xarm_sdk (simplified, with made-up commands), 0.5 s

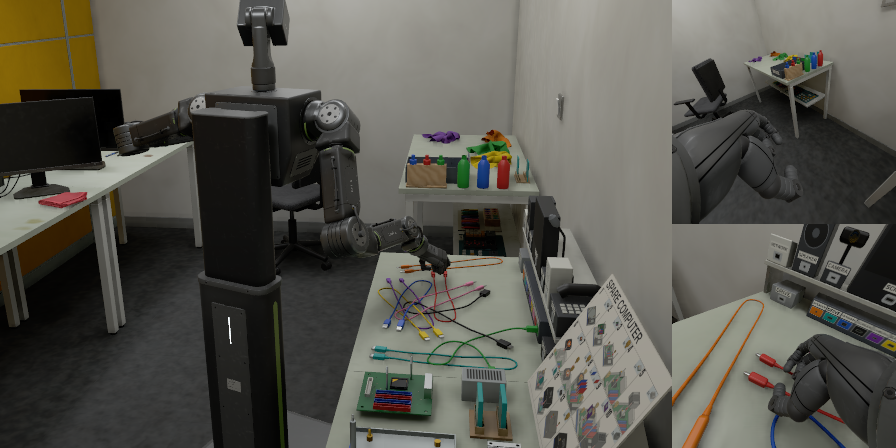R 323 -388 28, 37 17 -92, 42 -91 0, 9, tips 15 24 90, 14 55 91, 5 36 62, -8 34 55, -18 33 50. L 423 301 262, 4 -50 -87, -100 -9 1, 20, tips 14 -17 91, 14 -62 91, 5 -36 62, -8 -34 55, -18 -33 50. Base. Camera -1482 -1071 812, 83 47 -31, 48 -87 -2
right.set_servo_cartesian([323.4, -387.5, 28.2, 179.9, -23.8, 25.2])
right.set_gripper_position(92)
right.move_thumb(14.5, 24.3, 90.4)
right.move_index(14.5, 55.0, 91.4)
right.move_middle(5.2, 36.4, 62.4)
right.move_ring(-8.0, 34.2, 55.4)
right.move_little(-17.8, 32.9, 50.0)
left.set_servo_cartesian([423.5, 301.0, 261.6, 179.7, -30.0, -84.7])
left.set_gripper_position(209)
left.move_thumb(13.8, -16.6, 90.6)
left.move_index(13.6, -61.7, 91.4)
left.move_middle(5.3, -36.3, 62.0)
left.move_ring(-8.3, -34.1, 55.4)
left.move_little(-17.9, -32.6, 50.1)
base.move(0.0, 0.0, 0.0)

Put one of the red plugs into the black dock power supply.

right.set_servo_cartesian([336.0, -380.5, 18.1, 179.9, -23.8, 25.0])
right.set_gripper_position(131)
right.move_thumb(14.5, 21.3, 90.4)
right.move_index(14.5, 57.0, 91.4)
right.move_middle(5.2, 36.5, 62.6)
right.move_little(-17.4, 33.1, 49.8)
left.set_servo_cartesian([423.0, 300.7, 261.9, 179.7, -30.0, -84.8])
left.move_thumb(13.9, -16.5, 90.5)
left.move_index(13.5, -61.8, 91.7)
left.move_middle(5.3, -36.7, 62.0)
left.move_ring(-8.4, -34.3, 55.3)
left.move_little(-17.3, -32.6, 49.4)
base.move(0.1, -0.2, 0.0)
